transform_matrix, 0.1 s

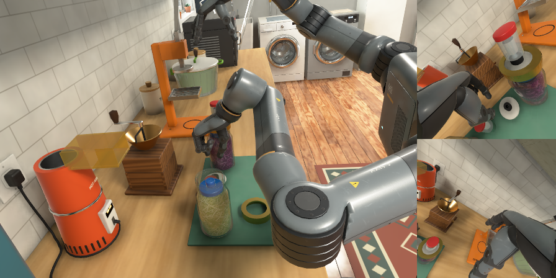R 599 -160 387, 0 -1 -100, 100 0 0, 96, tips 17 -13 122, 29 106 124, 6 107 125, -18 107 121. L 578 57 124, 0 0 -100, -100 1 0, 10, tips 17 -27 123, 25 -65 125, 6 -43 75, -13 -40 66. Camera 348 691 542, 31 -82 -48, -95 -28 -12
right matrix: 0.001 1.000 -0.002 0.599 1.000 -0.001 -0.005 -0.160 -0.005 -0.002 -1.000 0.387; gripper: 0.096; thumb: 0.017 -0.013 0.122; index: 0.029 0.106 0.124; middle: 0.006 0.107 0.125; ring: -0.018 0.107 0.121
left matrix: -0.010 -1.000 0.003 0.578 -1.000 0.010 0.004 0.057 -0.004 -0.003 -1.000 0.124; gripper: 0.010; thumb: 0.017 -0.027 0.123; index: 0.025 -0.065 0.125; middle: 0.006 -0.043 0.075; ring: -0.013 -0.040 0.066

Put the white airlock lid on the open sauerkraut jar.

right matrix: 0.001 1.000 -0.001 0.599 1.000 -0.001 -0.004 -0.160 -0.004 -0.001 -1.000 0.387
left matrix: -0.011 -1.000 0.008 0.582 -1.000 0.011 -0.003 0.041 0.003 -0.008 -1.000 0.089; gripper: 0.011; thumb: 0.016 -0.027 0.123; ring: -0.013 -0.040 0.067
